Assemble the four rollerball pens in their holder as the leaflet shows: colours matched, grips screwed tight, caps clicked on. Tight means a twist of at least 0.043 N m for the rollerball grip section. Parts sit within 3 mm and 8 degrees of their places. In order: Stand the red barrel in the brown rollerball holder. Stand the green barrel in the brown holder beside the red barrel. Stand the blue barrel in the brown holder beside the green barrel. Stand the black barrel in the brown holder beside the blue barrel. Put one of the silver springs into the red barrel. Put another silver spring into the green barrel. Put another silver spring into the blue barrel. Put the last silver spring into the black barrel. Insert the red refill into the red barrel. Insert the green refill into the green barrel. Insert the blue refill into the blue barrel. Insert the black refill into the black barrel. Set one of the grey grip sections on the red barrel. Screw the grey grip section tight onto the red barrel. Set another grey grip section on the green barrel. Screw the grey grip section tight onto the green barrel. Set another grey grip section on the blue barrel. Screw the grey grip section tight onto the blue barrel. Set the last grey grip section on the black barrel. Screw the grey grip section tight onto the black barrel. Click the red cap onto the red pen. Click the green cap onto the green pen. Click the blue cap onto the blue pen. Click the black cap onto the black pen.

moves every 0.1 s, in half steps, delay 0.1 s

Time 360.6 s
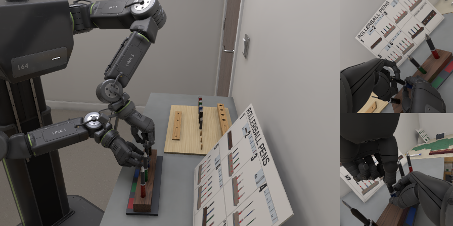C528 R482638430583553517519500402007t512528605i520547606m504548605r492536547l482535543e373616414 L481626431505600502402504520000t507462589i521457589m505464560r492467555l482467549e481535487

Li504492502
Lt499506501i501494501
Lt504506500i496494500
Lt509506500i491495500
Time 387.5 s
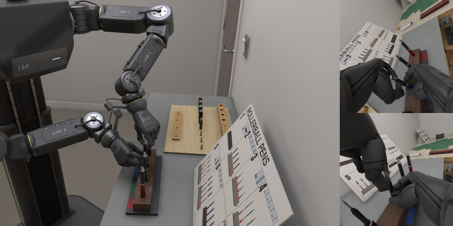C528 R482638430583553516519500402006t513528605i520546605m506548605r492536547l482535543e373617414 L482627431506600502424503565008t516475590i515447592m505462554r492465548l482466543e490547508

L496500500494408496500t499503501i500495500r500501505l500501504e480508423
L494500500496408496500t499500500i500499500m500500505r500501504l500501503e473486409
L496498500496410496500i500501500m500500505l501502503e460450394
Re502502500 L496498500496410496500r500500502l501501502e448436389
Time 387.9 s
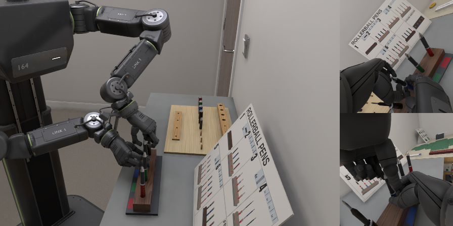C528 R482638430583553516519500402006t513528605i520546605m506548605r492536547l482535543e373616414 L481627431505600502403505522010t515477590i515444592m505463559r492466552l482467547e485545494

L498496500496408496500e438436391
L496494500496412496500m500500501r500500502l500500501e439454407
L496492500498438498500l500500501
L498494500500468498500r500500502e476486469
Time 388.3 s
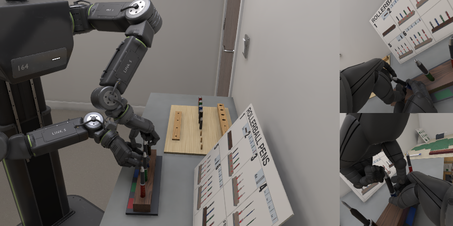C528 R482638430583553517519500402006t514528605i520546605m506548605r492536547l482535543e373617414 L481627431506600502405506470010t515476590i514445591m505463562r492466554l482468549e476536478

L498496502
Ll500499501
Rt500519493i498491497 L498498502
hold
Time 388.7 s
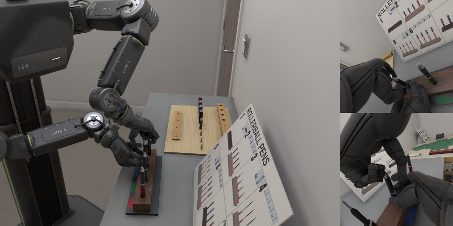C528 R482638430583553516519500402006t513528605i520546605m506548605r492536547l482535543e373617414 L481626431506600502405506468010t515476590i514445591m505463562r492466555l482467550e475535477

hold
L498500500t500499500i500501500
Lt500495498i501505498m500500499r500500499l500500499
L496500498t500495500i501505500m500500501r500501500l500501500
L496500500l500501500
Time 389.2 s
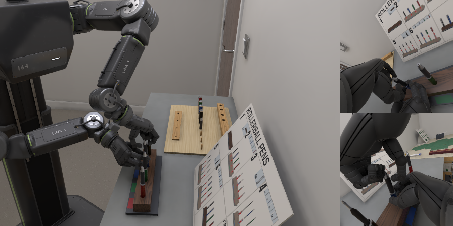C528 R482638430583553517519500402007t513528605i520546606m506548605r492536547l482535543e373617414 L481627431506600502405506468006t515474590i515447591m505463562r492466555l482467550e475536477

Li500503501
Li500499500
Lt500499500l500499500
Lt500497500
Rt501519493i497490496 Lt500496500
Lt500501500
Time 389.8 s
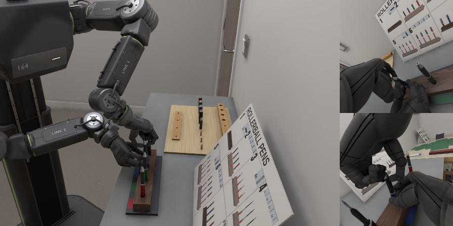C528 R482638430583553517519500402007t513528605i520546606m506548605r492536547l482535543e373617414 L481627431506600502405506468001t515470591i515448591m505463563r492467555l482467550e475536476

Lt501494496i501507497m500500498r500499499l501500499
Lt502488492i502513493m500500497r500500498l501500498
Lt502483489i503516490r500500497
Lt502484490i503515491m500500497l500500498
Lm500500497r500500498l500500498
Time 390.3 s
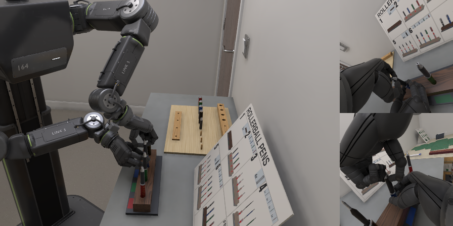C528 R482638430583553517519500402007t513528605i519546606m506548605r492536547l482535543e373617414 L481627431506600502405507468000t515469590i515450591m506463560r492466553l482467548e475536476

Lr500500498
Lm500500497r500500498l501500498
Lr500500498
hold
L498498500500504500500i503516490m500500498r500500498l500500498
L500498500502520500500
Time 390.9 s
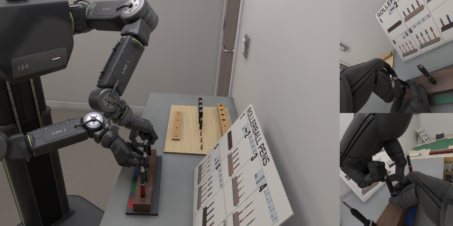C528 R482638430583553516519500402007t513528605i519546606m506548605r492536547l482535543e373617414 L481627431506600502405507468000t515469590i515450591m506463556r492467550l483467545e475536476

L500498502502538500500
L500498502504550502500t502484490m500499498r499499499l500499499
L500498502504556502500
L498500502504556502500e520490533
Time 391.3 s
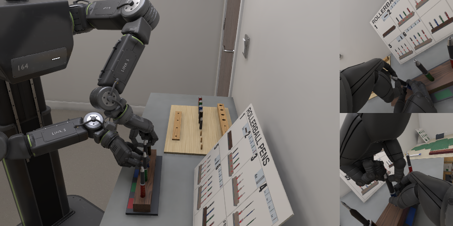C528 R482638430583553516519500402007t514528605i519547606m506548605r492536547l482535543e373617414 L481627431506600503401507490000t516469590i516450591m506463553r492466548l482466544e476533479

L498500502502556502500e530506546
L498500500502556504500r500499499l500499499e535514554
L500500500502558504500
L498500500502558502500e529512555
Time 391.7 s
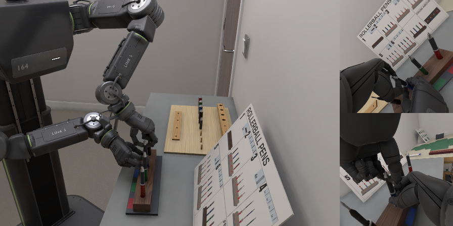C528 R482638430583553516519500402007t514528605i519547606m506548605r492536547l482535543e373617414 L481627431506600503403505525000t517469590i515450591m506462553r492465548l482465543e481534487

L498500500502556502500e529518559
L498500500502544502500e525524551
R498498500 L498498502500494500500t499484490r500499500e498500494
Le489494475
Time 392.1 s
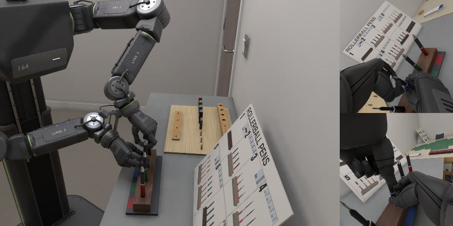C528 R482638430583553516519500402007t514528605i519547606m506548605r492536547l482535543e373617414 L482627431506600503415503553000t518469590i515450591m506462553r492465547l482465543e485536495

hold
hold
hold
R500498502 Lt499487492i503513491
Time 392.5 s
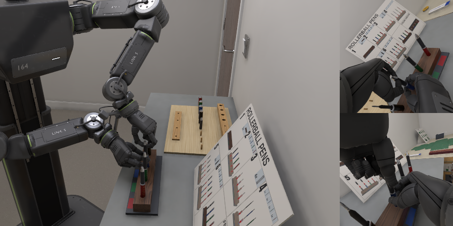C528 R482638430583553516519500402006t514528605i519546606m506548605r492536547l482535543e373617414 L482627431506600503410504543000t517469590i515450591m506462553r492464547l482465543e484535492

R502498502t499515495i499493497m499494498 L498496500t499495497i501506497
R504498502t499505498i500498499m500498499 Lt500501500i500499500
Rt500499500i500501500m500501500 L498492500
Rt501498500i500502501 L498480500t500502500i500498500
